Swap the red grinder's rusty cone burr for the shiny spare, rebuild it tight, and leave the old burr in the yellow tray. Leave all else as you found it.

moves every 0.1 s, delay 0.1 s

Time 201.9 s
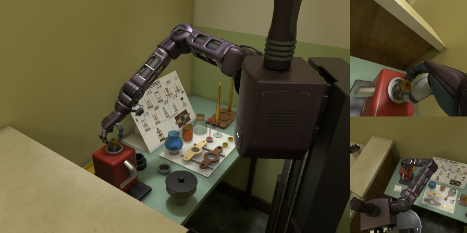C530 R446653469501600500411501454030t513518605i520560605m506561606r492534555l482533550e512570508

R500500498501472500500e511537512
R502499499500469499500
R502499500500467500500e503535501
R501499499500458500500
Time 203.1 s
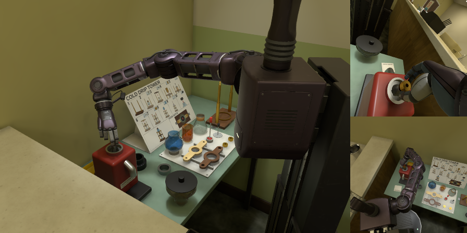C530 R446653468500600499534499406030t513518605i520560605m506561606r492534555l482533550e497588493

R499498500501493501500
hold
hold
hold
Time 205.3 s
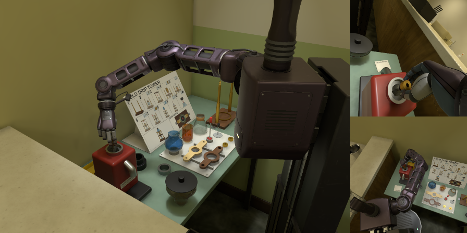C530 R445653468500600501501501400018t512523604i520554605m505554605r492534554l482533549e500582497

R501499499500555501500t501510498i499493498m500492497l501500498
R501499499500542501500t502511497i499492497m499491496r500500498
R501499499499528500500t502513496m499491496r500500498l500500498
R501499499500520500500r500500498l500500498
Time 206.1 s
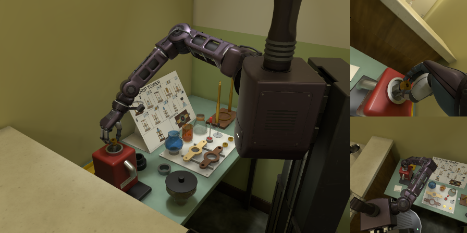C530 R445653468500600500422500437018t512522604i520553605m505553605r492533549l482533544e510570507

R503499499500516499500t501509498r500501499e499493498
R502499498500516499500
R502499499500516500500t502511497i499494498m500492496r500501499l500501499
R502499499500516501500t503513497m500491496
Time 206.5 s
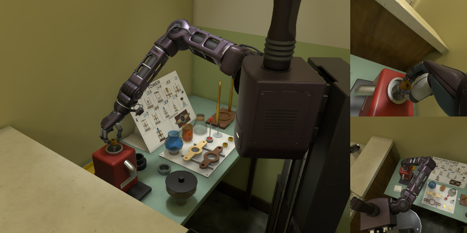C530 R445653468501600500411501455018t511522604i520553605m505553606r492534548l482534543e509566506

R502499499500516500500
R501499499500517500500i498494498r499501499
R501499499500518500500e506519506
R502499499500531500500
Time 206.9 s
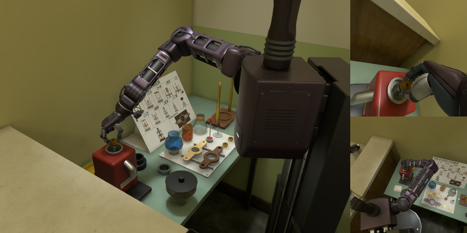C530 R445653468500600500403500476018t512523604i520553605m505553605r492536547l482535542e513573509

R502499499500546500500
R501499499501555500500
R501499498501557500500e472507475
R502499498500558499500e464492465
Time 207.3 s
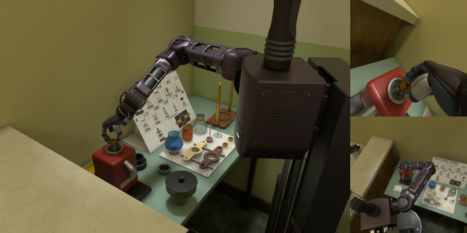C530 R445653469500600500407500536018t512523604i520553605m505553605r491536547l482535542e510581508

R502500498500558499500
R502499498501559499500
R502499498501559499500e463468441
R501498499502558499500m499489495e470470441
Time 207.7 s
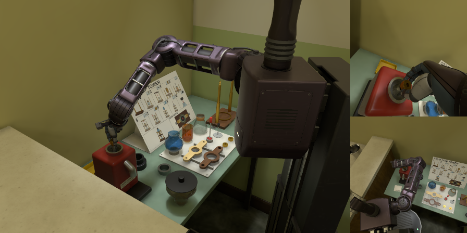C530 R445653469500600499459501591018t512523604i520554605m505553605r491536547l482535542e496577493

R502499499501558499500e478485447
R501499498500551500500e483493454
R501499498500541500500e489498464
R501498498500525499500
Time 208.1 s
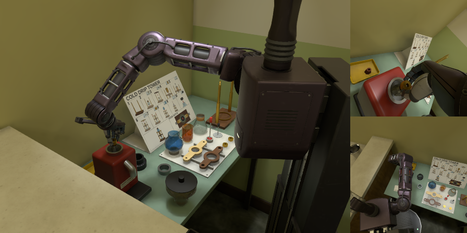C530 R445653469499600500530500595017t512523604i520553605m504553605r491536547l482535542e486569472

R501498498500511499500
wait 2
Rt502511497i500495499m500493497
R501499497500499500500t501504499i500498500m500497499
Rt500499500i500501500m500501500
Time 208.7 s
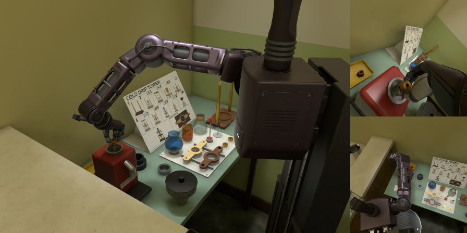C530 R445653469500600500544500590018t512523604i520553605m504553605r491536547l482535542e485569467

R501499498500496500500t500497500i499503500m500503500
R501499498500485500500t500495500i499504500m500504500
R501499499500471500500
R501499500500457500500t500498500
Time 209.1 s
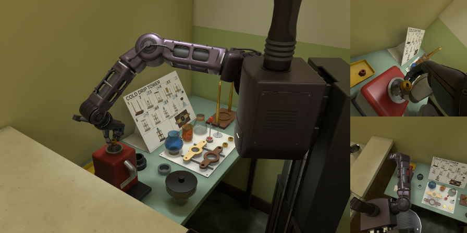C530 R445653468500600500536500593024t512520604i519557605m504557605r491536547l482535542e485568468

R502499500500448500500i500501500m500502500r500500501l500500501e511484525
R502500499500444499500i501502500m500502500r500500503e516494540
R502500498499443499500r500499503l500499503e522506553
R501500499499443500500m501501500r500498505l501497504e528518559
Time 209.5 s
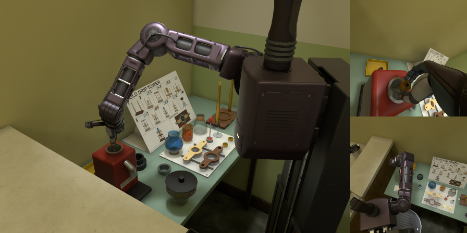C530 R446653468501600500471500596029t512518604i519559605m504559605r491536548l482535543e489562477

R501500499499443501500r500500503l501499505e535526561
R501499499500443501500r500500503e540530557
R500499500500443501500l500500502e543531550
R500499501500443501500r500500502e539526539
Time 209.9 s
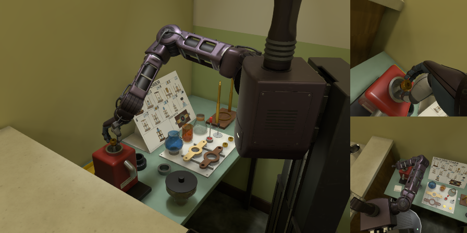C530 R446653468501600500412501547030t512518604i520560606m505560605r491535553l482533548e502570500

R500500501500445501500l500500501
R500499501499457501500r500500501
R500500500499470501500
R500499499499478500500r500499501
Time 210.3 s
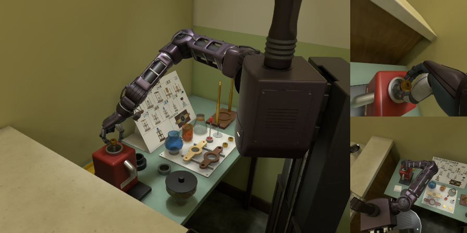C530 R446653468500600500403500477030t512518604i520560606m505560605r491535555l482533550e513575510

R500500499500479500500
R500499500501480500500e492488492
R499499500501479501500
R500500499500475500500
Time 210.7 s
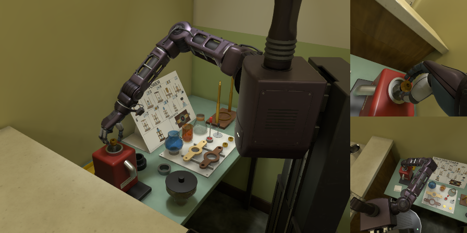C530 R445653468500600500414500449030t512518604i520560606m505560605r491534555l482533550e510568507

R502500500500471500500
R502499500500469500500
R501499499500462500500
R501499497500452500500
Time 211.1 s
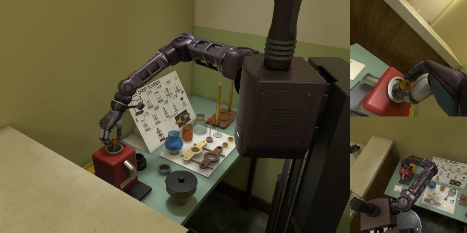C530 R445653469500600501437500422030t512518604i520560606m505560605r491534555l482533550e513580510

R501500497499445500500
R500500498500442500500
R501499498500452500500
R502499498500468500500e476499472
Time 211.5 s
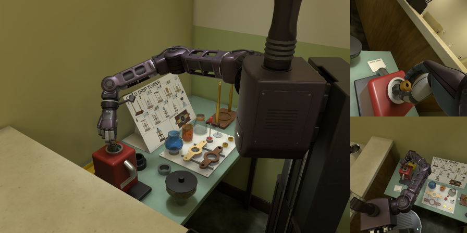C530 R445653469500600500502500400030t512518604i520560606m505560605r491534555l482533550e504589501

R502500499501479500500e483490478
R502500499501484500500e482481477
R501499499501486500500e481478474
R499498501501491501500
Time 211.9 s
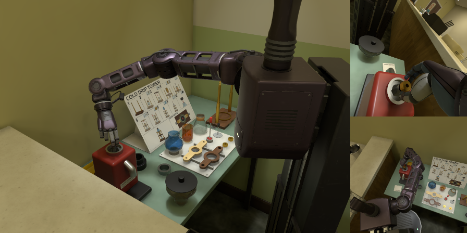C530 R446654468500600499538499407030t512518604i520560606m505560605r491534555l482533550e495587491

Re493492490
hold
R502499500
hold
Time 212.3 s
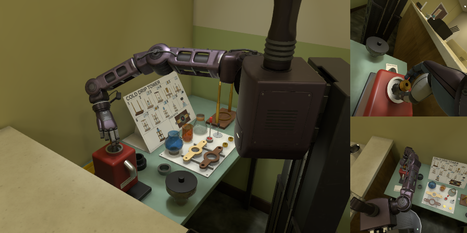C530 R445653469500600500545500411030t512518604i520560606m505560605r491534555l482533550e492582486

hold
R501499498500501500500t500505500i500494500m500495500
hold
R501499499500502500500i500494500m500494500e501505504
